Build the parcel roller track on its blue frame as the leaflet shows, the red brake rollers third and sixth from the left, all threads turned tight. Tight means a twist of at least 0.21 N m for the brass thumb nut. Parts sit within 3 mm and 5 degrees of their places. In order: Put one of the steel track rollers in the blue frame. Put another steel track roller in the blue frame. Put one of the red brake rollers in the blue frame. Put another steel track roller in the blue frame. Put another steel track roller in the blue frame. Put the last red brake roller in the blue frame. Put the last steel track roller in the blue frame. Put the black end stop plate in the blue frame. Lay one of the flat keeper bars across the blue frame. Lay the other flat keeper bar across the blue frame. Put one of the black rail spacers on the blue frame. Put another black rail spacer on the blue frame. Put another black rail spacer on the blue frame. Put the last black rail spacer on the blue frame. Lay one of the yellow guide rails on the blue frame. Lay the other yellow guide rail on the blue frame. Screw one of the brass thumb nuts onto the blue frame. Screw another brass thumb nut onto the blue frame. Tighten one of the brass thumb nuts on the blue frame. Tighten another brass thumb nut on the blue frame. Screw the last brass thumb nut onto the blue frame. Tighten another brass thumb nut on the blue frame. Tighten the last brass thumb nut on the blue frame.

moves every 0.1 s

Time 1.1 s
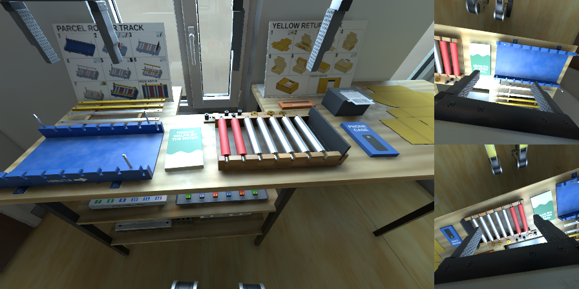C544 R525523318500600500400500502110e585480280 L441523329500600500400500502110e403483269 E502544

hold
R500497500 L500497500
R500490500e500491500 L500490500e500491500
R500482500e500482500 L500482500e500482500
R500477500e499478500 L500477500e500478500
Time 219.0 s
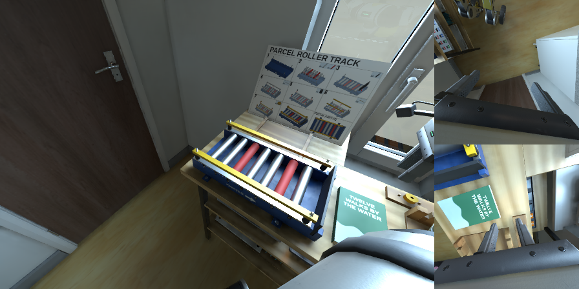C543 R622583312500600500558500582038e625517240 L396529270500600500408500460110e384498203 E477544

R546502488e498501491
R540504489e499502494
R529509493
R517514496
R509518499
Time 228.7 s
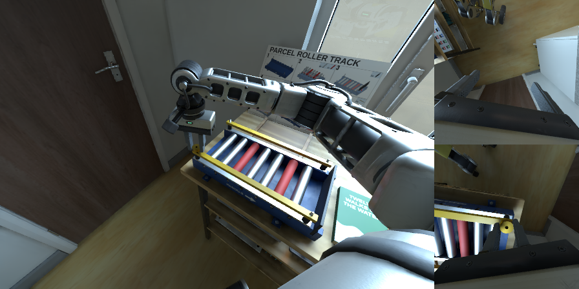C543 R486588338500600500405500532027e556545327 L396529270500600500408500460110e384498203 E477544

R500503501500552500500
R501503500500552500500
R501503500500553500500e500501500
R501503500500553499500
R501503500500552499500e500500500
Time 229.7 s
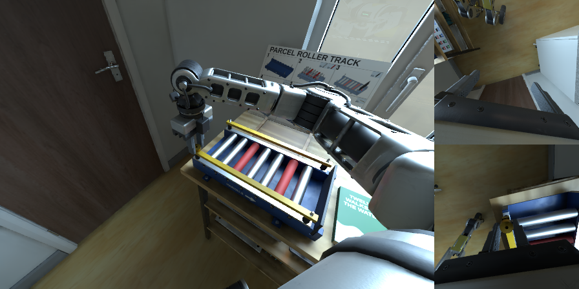C543 R486588338500600500565500576027e556546327 L396529270500600500408500460110e384498203 E477544

R501502500500552500500
R501502500500552499500
R501502499500552499500
R500502499499552500500e501498500
R500502499499552500500
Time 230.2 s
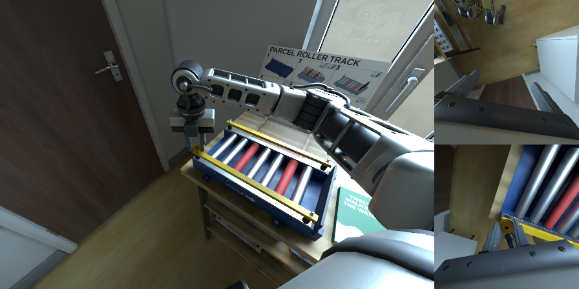C543 R486589338500600500599500489027e556547327 L396529270500600500408500460110e384498203 E477544

R500502499500552500500e500500500
R500502500500552500500
R500502500499552500500
R500502500500552500500
R500502500500549500500
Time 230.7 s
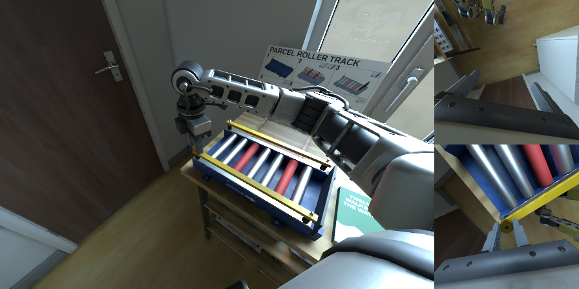C543 R486588338500600500546501411027e556548326 L396529270500600500408500460110e384498203 E477544

R500502500500539500500
R500502500500528500500
R500502500500515500500
hold
hold
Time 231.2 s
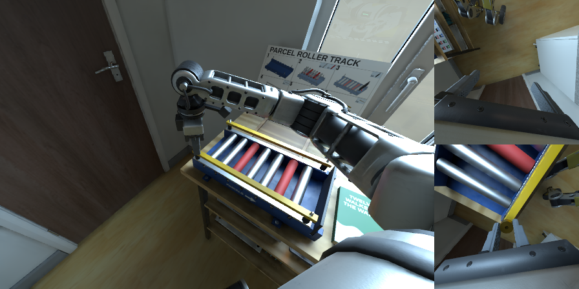C543 R486588338500600500514500401027e555550326 L396529270500600500408500460110e384498203 E477544

R500502500500500500507
hold
R500502500499500500510
R500501500499500500509
R500497500500500500500
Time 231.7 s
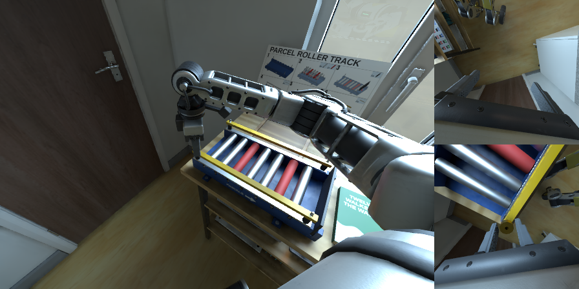C543 R486589338500600499513499401036e555550326 L396529270500600500408500460110e384498203 E477544

R501491500
R504486499500499500500
R516485498500494500500e515483503
R529487496500489500500e531481501
R545492493500485500500e546492494
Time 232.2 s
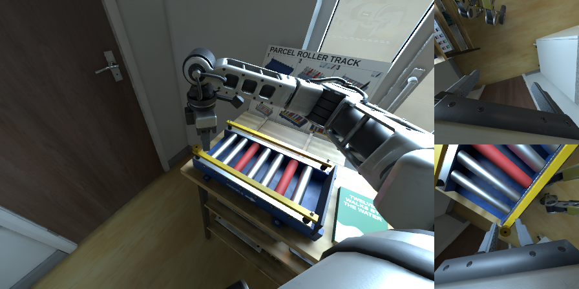C543 R495582337500600500525500403036e563544327 L396529270500600500408500460110e384498203 E477544

R557497491500480500500e556497487
R563500490500478500500
R565501490499477500500
R565501490499477499500
R565501490500477499500
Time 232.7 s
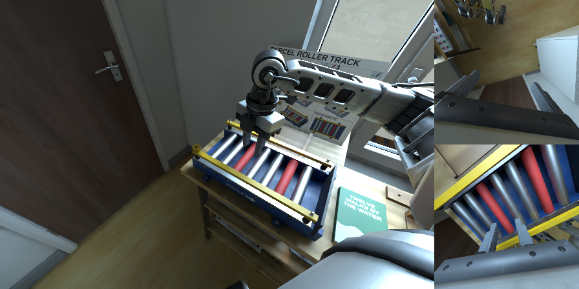C543 R530582332500600500562500422036e595541314 L396529270500600500408500460110e384498203 E477544

R564501491500477500500
R564501491499478500500
R564500490499478499500
R564500489500477499500
R564500487500477500500
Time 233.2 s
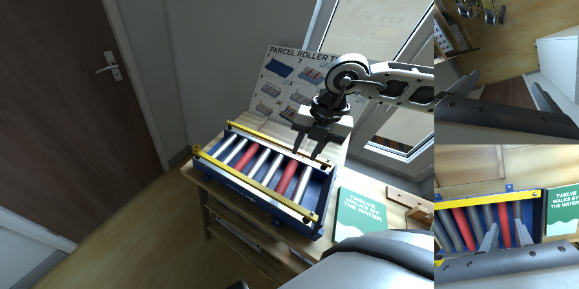C543 R565582327500600500589500455036e621529285 L396529270500600500408500460110e384498203 E477544

R563501484500477500500
R562500481500477500500
R561500478500477500503e504478441
R560500475500476499500e499484445
R560500474500476499500e496489449
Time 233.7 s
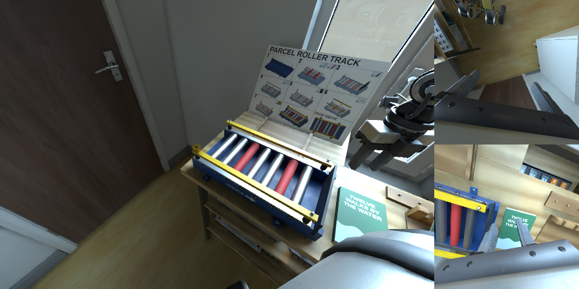C543 R599582315500600500600500497039e626515252 L396529270500600500408500460110e384498203 E477544

R560499475500476500500
R560500475500476500500
R560500475500477499500
R560500475500477499500e494504476
R560500475500476500500e496507482
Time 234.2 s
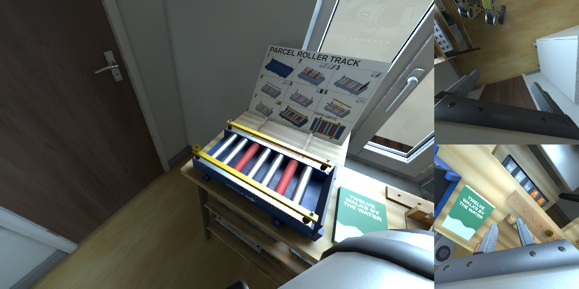C543 R633582302499600500592500540039e622513233 L396529270500600500408500460110e384498203 E477544

R559500474499476500500e498507489
R559500475500476499500e499507493
R559500475500476499503e501509498
R556501477500478499500e504510505
R549504480500481499500e505510509
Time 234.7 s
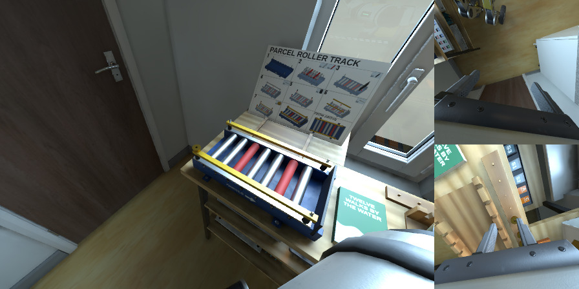C543 R664583288499600501567500574042e622518230 L396529270500600500408500460110e384498203 E477544

R536509486499486499500e504510509
R522514493499491499500
R511518497
R505520500
R503519500
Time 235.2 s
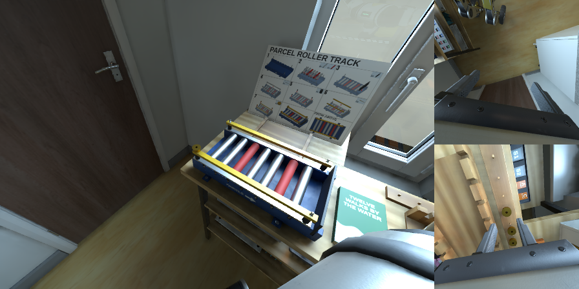C543 R674592285500600500559500581042e624523234 L396529270500600500408500460110e384498203 E477544

R503517500
R501512500
R500506500
R500502500
R501501500
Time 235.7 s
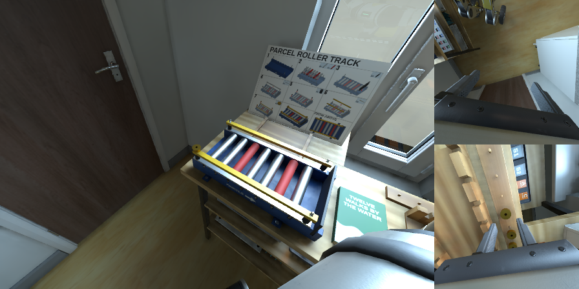C543 R674597285500600500559500581042e625525235 L396529270500600500408500460110e384498203 E477544

hold
hold
hold
R499503501500500500497
R498506501500500500495
R497510502
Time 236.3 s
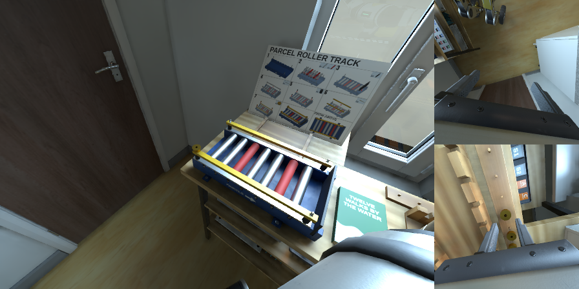C543 R674598285500600500559500581037e625526235 L396529270500600500408500460110e384498203 E477544

R496513503
R496516503
R497516503
R498513501
R500510500
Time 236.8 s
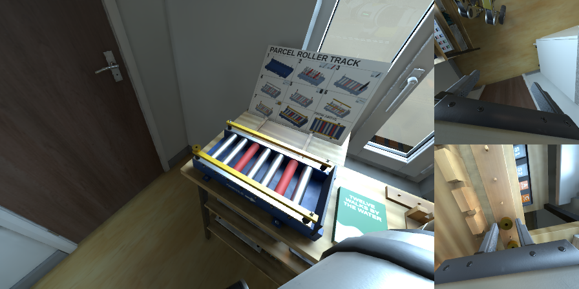C543 R672606286500600500559500581037e625529236 L396529270500600500408500460110e384498203 E477544

R500507500
R500504500
hold
R500501500
R500501500500500500463
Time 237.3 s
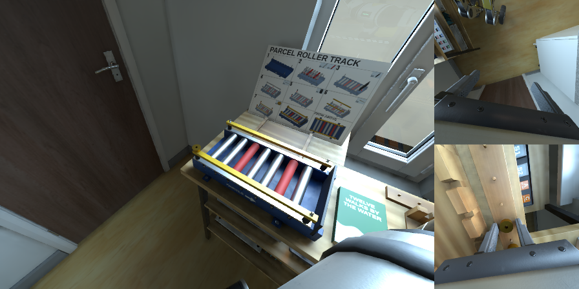C543 R672608286500600500559500581037e625530237 L396529270500600500408500460110e384498203 E477544

R500500500
hold
hold
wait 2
R500494500e499501497
R500487500
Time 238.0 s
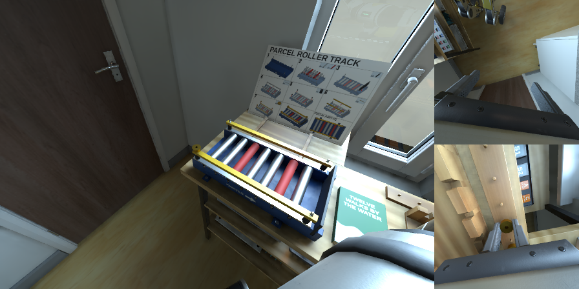C543 R672607286500600500559500581025e625530236 L396529270500600500408500460110e384498203 E477544

R498474501
R497462502
R495454503500499500500
R491454505500497500500e496483493
R482463511500493501500
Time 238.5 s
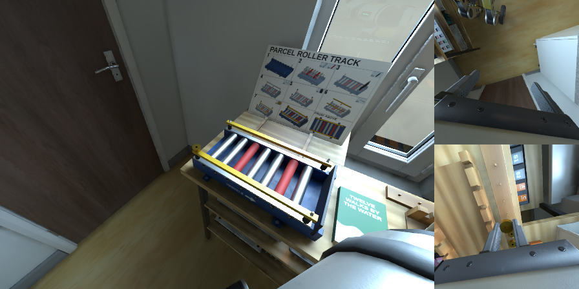C543 R670586288501600500557500582025e624521233 L396529270500600500408500460110e384498203 E477544

R473476516500488501500
R463488522500482500500
R456496526500478500500
R453500528500477501500
R453501528500477501500e503503508
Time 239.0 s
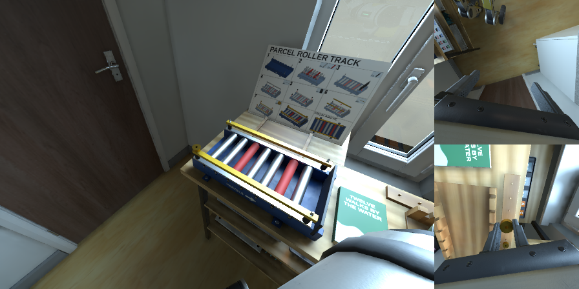C543 R649580300500600500526500597025e623516233 L396529270500600500408500460110e384498203 E477544

R453500528500477501500
R454500528500477500500
R453500527500477500500
R453500527500477501500
R454500528500476501500e506508528
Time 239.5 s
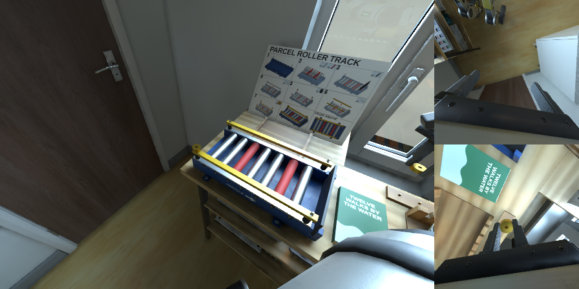C543 R623580314500600500482500598025e626517243 L396529270500600500408500460110e384498203 E477544

R454500528500476501500
R453500528500477500500
R453501527500477500500
R454500527501477500500
R454500528501477501500
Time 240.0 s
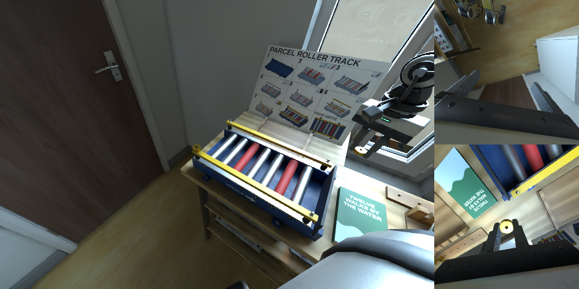C543 R597580329501600500441500580025e626522263 L396529270500600500408500460110e384498203 E477544

R453500528500477501500
R453500528500477500500
R454500527500477500500
R454500527500477500500
R453500528500477500500
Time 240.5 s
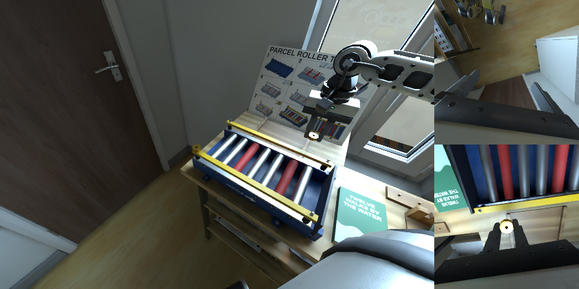C543 R571580344500600500412500547025e618531290 L396529270500600500408500460110e384498203 E477544

R453500528500477500500
R453500527501477500500e467510541
R453500527501477500500e464505538
R454499528501477501500
R454500528500477501500
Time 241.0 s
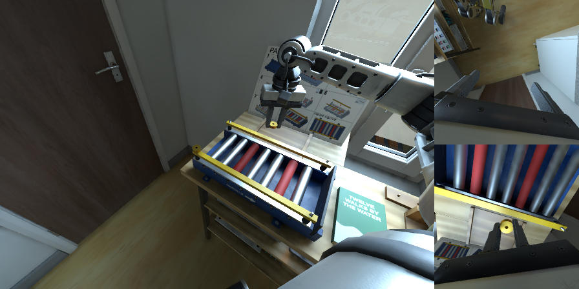C543 R545580359500600500400500504025e599537312 L396530270500600500408500460110e384498203 E477544

R454500527500477500500
R453500527501477500500
R455501527501478500500
R459503525501480500500
R468506519501485501500
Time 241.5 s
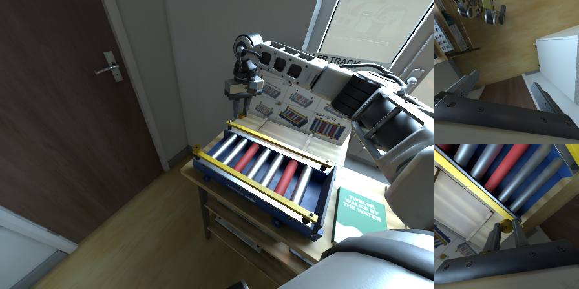C543 R520581373500600499407500462025e572537325 L396530270500600500408500460110e384498202 E477544

R479508513501491501500
R489507508501496500500
R496504504
R499502501500500500500
R500502500
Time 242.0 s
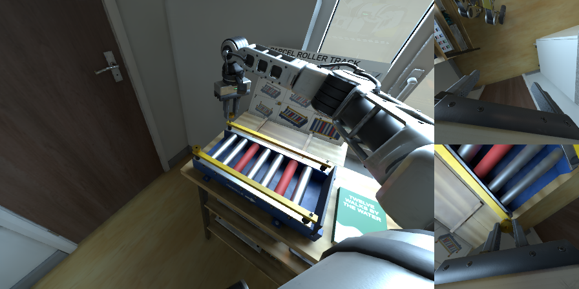C543 R514584377500600500411500454025e565538327 L396530270500600500408500460110e384498203 E477544

R500501500
hold
hold
R500500500500498500500
R500502500500496500500
R500504500500494500500
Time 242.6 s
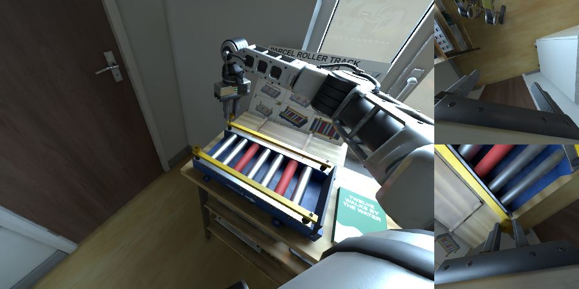C543 R513584377500600500412500452025e565538327 L396530270500600500408500460110e384498203 E477544

R500505500500492500500
R500507500500492500500
R500508500500493500500
R501508500
R500506500
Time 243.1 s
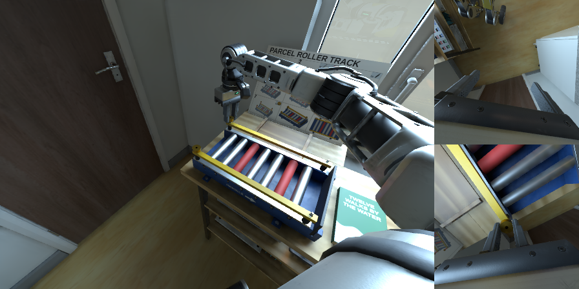C543 R514588377500600500419500441025e565539327 L396530270500600500408500460110e384498203 E477544

R500504500
hold
R500503500
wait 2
R500503500500512500500
R500503500500527500500
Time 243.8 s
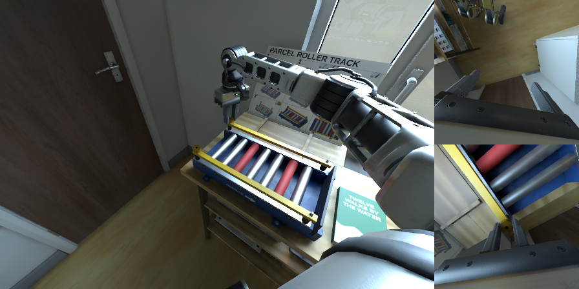C543 R513589377500600500415500447025e565540327 L396530270500600500408500460110e384498203 E477544

R500503500500540500500
R500503500500550500500
R500503500500555500500
R500503500500556500500
R500503500500556500500
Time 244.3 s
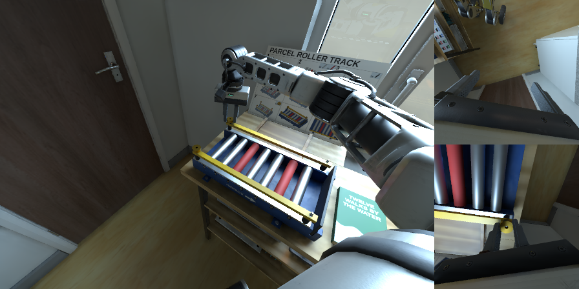C543 R514589377500600500406500534025e565541327 L396530270500600500408500460110e384498203 E477544

R500503500500555500500
R500503500500555500500
R500503500500556500500
R500503500500556500500
R500503500500556500500
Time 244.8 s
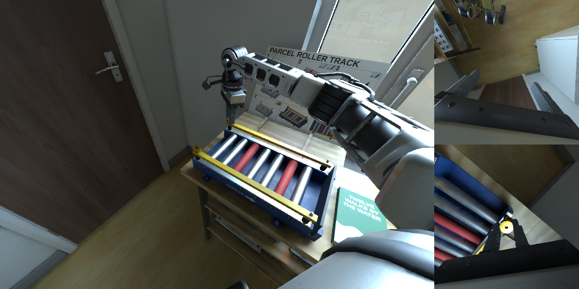C543 R514589377500600500482500598025e564542327 L396530270500600500408500460110e384498203 E477544

R500503500500556500500
R500503500500555500500
R500502501500555500500
R500502501500556500500
R500502501500556500500
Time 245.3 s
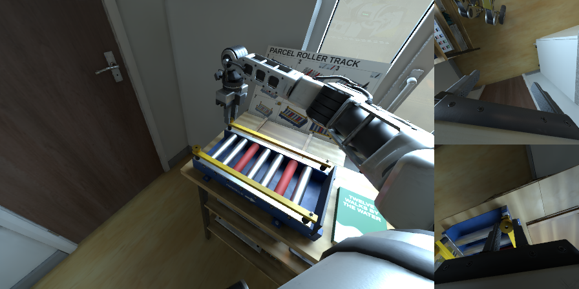C543 R514589377500600500576500565025e564544327 L396530270500600500408500460110e384498203 E477544

R500502501500556500500
R500502501500556500500
R500502501500556500500
R500502501500556500500
R500502501500555500500
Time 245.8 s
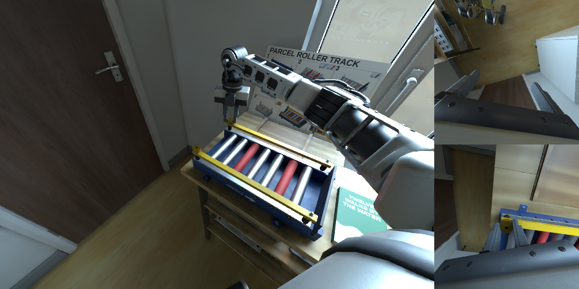C543 R514589377500600500594500467025e563546326 L396530270500600500408500460110e384498203 E477544

R500502501500555500500
R500502501500556500500
R500502501500556500500
R500502501500556500500e496509499
R500502500500556500500
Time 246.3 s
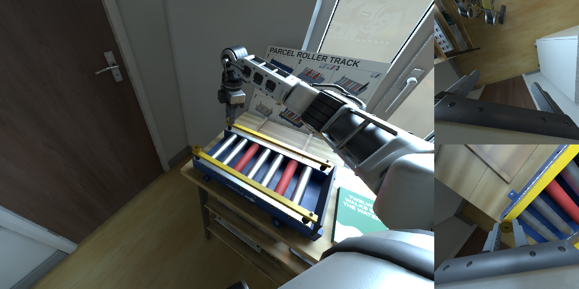C543 R513589377500600500519500402025e562548326 L396529270500600500408500460110e384498203 E477544

R500502500500554500500
R500502500500543500500
R500502500500530500500
R500502500500516500500
hold
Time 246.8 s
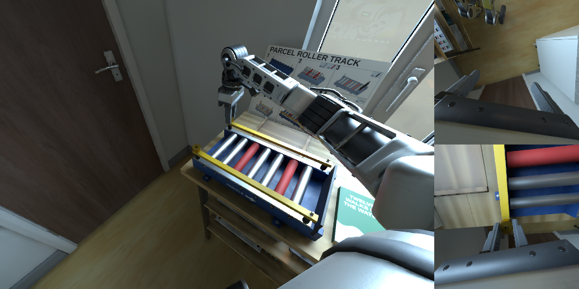C543 R513588377500600500453500411025e561550325 L396529270500600500408500460110e384498203 E477544

hold
R500502500500501500509
hold
R500502500500500500510
hold
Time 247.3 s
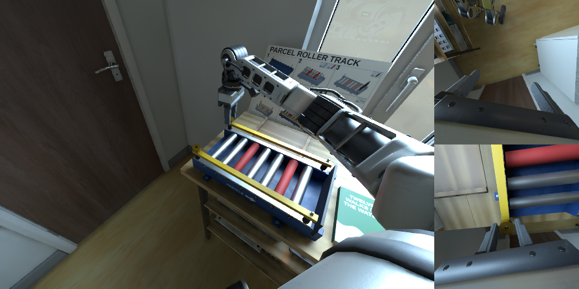C543 R513589377500600500452500412035e561550325 L396529270500600500408500460110e384498203 E477544

R500498500
R500492500
R500486500
R500481500
R500477500
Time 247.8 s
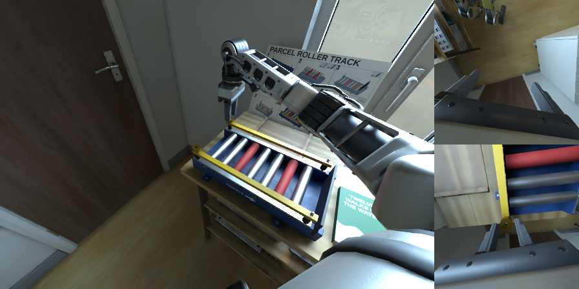C543 R514583377500600500453500412035e561548326 L396529270500600500408500460110e384498203 E477544

R500480500
R500488500
R500494500
hold
hold
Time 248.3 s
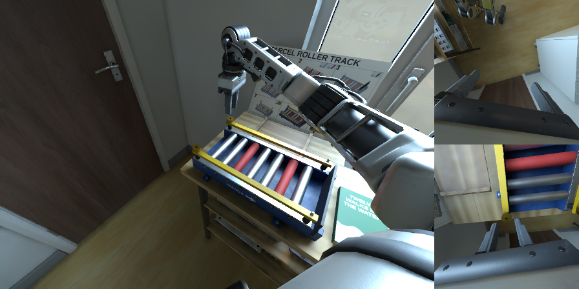C543 R514577377500600500452500412035e560545327 L396529270500600500408500460110e384498203 E477544

hold
B500500497
B500500488
B500500476
L501500501 B500500464
R502501501 B500500453
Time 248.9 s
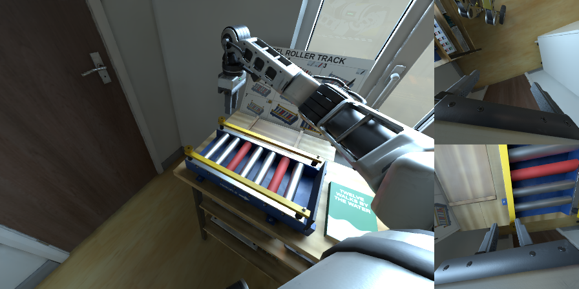C543 R514577377500600500452500412035e560545327 L396529270500600500408500460110e384498203 E477544

B500500444
R501500500 B500500436
L501500501 B500500430
R501500500 B500500426
B500500425
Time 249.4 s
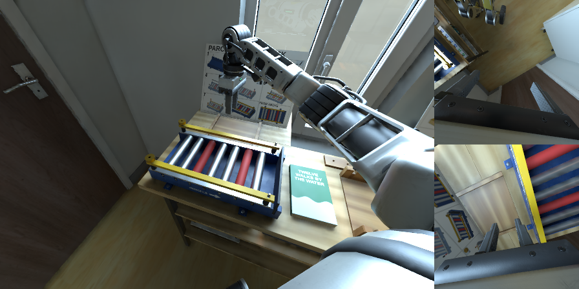C543 R514577377500600500452500412035e560545327 L396529270500600500408500460110e384498203 E477544

B500500425
B500500428
B500500433
B500500440
B500500448
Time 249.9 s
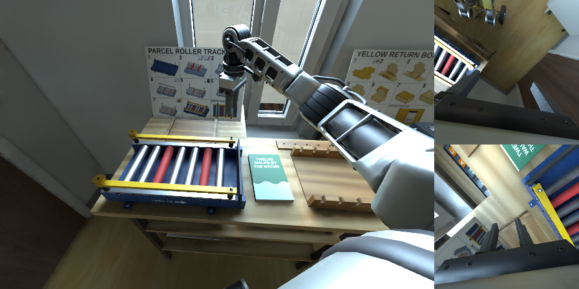C543 R514577377500600500452500412035e560545326 L396529270500600500408500460110e384498203 E477544

R499500499 L499500499 B500500457
B500500469
R499500500 B500500481
hold
R498499500 L499500499
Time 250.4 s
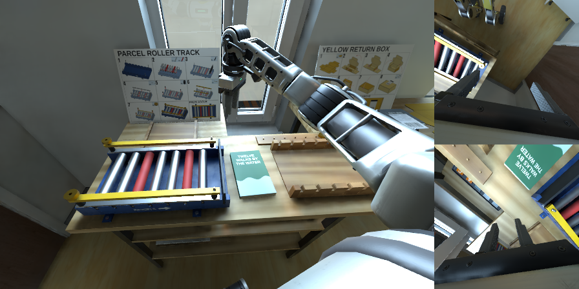C543 R514577377500600500452500412035e560545327 L396529270500600500408500460110e384498203 E477544

hold
R500500500
hold
hold
hold
E502500
